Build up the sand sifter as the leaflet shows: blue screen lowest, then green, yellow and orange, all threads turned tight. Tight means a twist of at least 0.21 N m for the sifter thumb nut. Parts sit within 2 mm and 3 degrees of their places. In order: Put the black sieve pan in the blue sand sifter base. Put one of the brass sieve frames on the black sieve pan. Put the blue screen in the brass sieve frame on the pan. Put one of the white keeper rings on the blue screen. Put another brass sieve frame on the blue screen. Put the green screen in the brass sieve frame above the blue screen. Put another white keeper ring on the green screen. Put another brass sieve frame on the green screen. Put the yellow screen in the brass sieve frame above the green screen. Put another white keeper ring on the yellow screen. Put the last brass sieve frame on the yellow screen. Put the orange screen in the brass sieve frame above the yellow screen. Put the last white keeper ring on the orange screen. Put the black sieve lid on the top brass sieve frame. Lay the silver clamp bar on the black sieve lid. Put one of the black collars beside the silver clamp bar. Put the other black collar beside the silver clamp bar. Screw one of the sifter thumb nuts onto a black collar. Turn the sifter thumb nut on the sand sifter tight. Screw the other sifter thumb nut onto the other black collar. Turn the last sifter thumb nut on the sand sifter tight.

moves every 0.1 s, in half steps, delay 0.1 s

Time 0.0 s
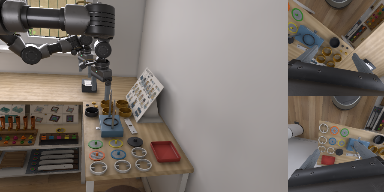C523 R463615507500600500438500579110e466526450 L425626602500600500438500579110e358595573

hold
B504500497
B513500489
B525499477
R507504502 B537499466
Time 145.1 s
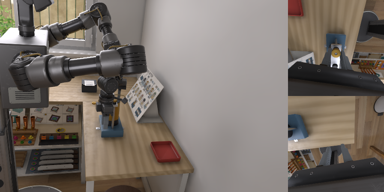C523 R471653499500600500532500405032e495555451 L477644555500600500400500505027e445535593

L499500499500630500500e501504507
L499500499500622500510
L499500499499580501506
L499500499500534500500
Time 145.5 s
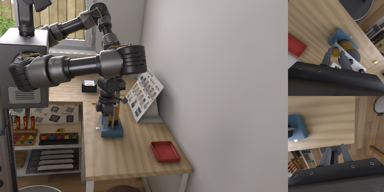C523 R471653499500600500532500405032e495555451 L477644555500600500438500578027e445535593

L500500500500506500500
hold
hold
hold
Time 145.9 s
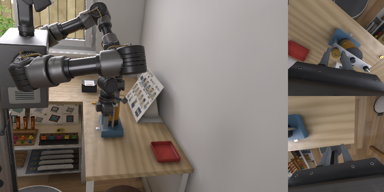C523 R471652499500600500532500405032e495555451 L477644555500600500443500583033e445534593

hold
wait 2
L500500500500492500500
L500500500500450500500
L500500500500404500500
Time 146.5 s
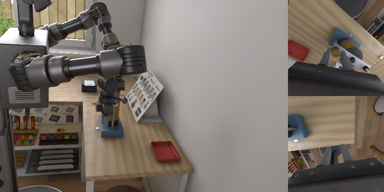C523 R471652499500600500532500405032e495555451 L477644555500600500443500582033e445534593

L499500501500378500500
L499500501500372500500
L500500500500370500500e506520519
L500500500500370500500
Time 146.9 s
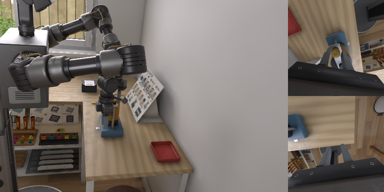C523 R471653499500600500532500405032e495555451 L477644555500600500405500531033e446539597

L499500499500370500500
L499500499500370500500
L500500500500370500500e506522513
L500500500500372500500
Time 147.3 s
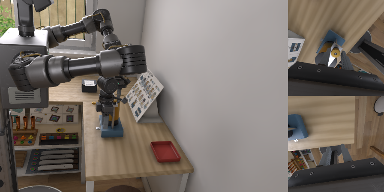C523 R471652499500600500532500405032e495555451 L477644555500600500424500435033e448544601

L500500500500370500500
L500500500500370500500
L500500500500370500500
L499500501500372500500e505520506
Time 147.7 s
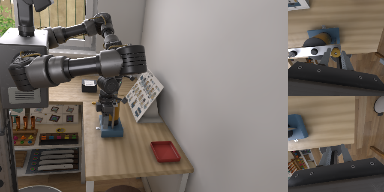C523 R471652499500600500532500405032e495555451 L477644555500600500503500400033e449549604

L499500501501372501500
L500500500501370501500e503508500
L499500499500370500500e500500500
L500500500500370500500
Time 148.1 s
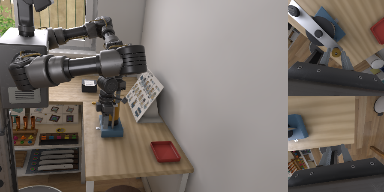C523 R471652499500600500532500405032e495555451 L477644555500600500572500431033e450552605

L500500500500372500500e499496499
L500500500500370500500
L500500500500370500500e500498497
L499500499500370500500e500498500
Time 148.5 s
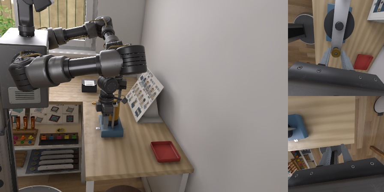C523 R471653499500600500532500405032e495555451 L477644555500600500597500524033e450552605

L500500500500372500500
L499500501500380500484e502514506
L499500501499418501500
hold
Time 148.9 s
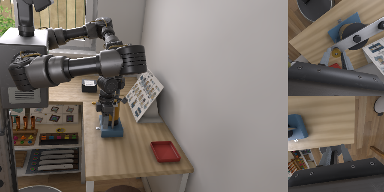C523 R471653499500600500532500405032e495555451 L477644555500600500542500591033e450554606

L499500499500494500500
L499500499500508500500
L499500499500550500500
L500500500500596500500e496480493
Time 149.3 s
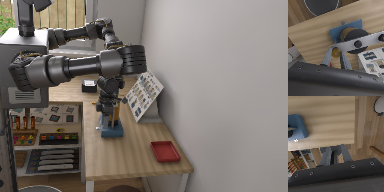C523 R471652499500600500532500405032e495555451 L477644555500600500530500595026e450554606

L500500497500622500500
L500500497500630500500
L500500497500630500500e494474490
L499500499500630500500
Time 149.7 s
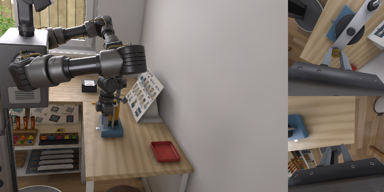C523 R471652499500600500532500405032e495555451 L477644555500600500587500550025e450551604

L499500499500630500500
L499500499500632500500e494474487
L497500497500630500500
L497500497500630500500
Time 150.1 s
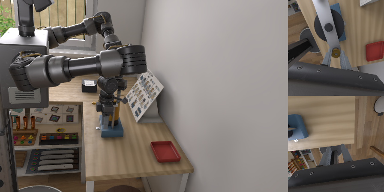C523 R471653499500600500532500405032e495555451 L477644555500600500596500473025e448546602

L497500497500630500500e493474483
L497500497500630500500
L496500498500630500500
L496500498500630500500e493476480
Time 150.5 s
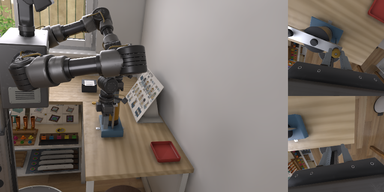C523 R471653499500600500532500405032e495555451 L477644555500600500529500404025e447540598

L496500498500632500500
L497500500500632500500
L497500500500632500500e496490490
L497500500500630500500
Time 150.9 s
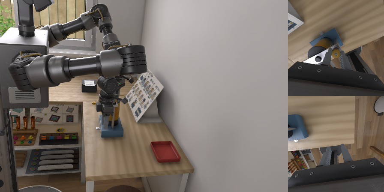C523 R471653499500600500532500405032e495555451 L477644555500600500443500418025e446536595

L497500500500630500500e500500500
L497500500500630500500
L499500501500630500500e501506504
L499500501500630500500
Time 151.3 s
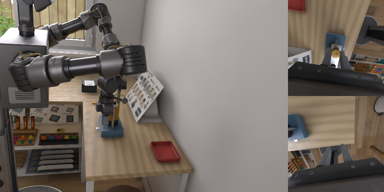C523 R471653499500600500532500405032e495555451 L477644555500600500400500494025e445535594

L499500501500630500500e501504504
L499500501500620500510
L500500500500580500508
hold
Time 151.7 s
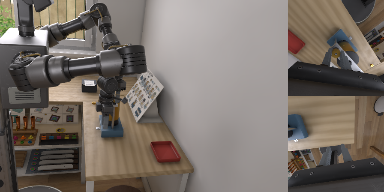C523 R471652499500600500532500405032e495555451 L477644555500600500431500573025e445535594

hold
L500498500500492500500
L500500500500450500500
L499500501500404500500
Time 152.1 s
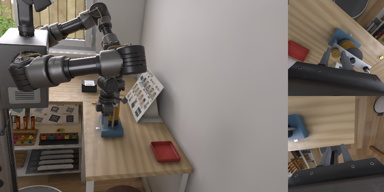C523 R471653499500600500532500405032e495555451 L477644555500600500442500581033e445535593

L499500501500376500500
L500500500500370500500
L501500501500370500500
L500500500501370499500
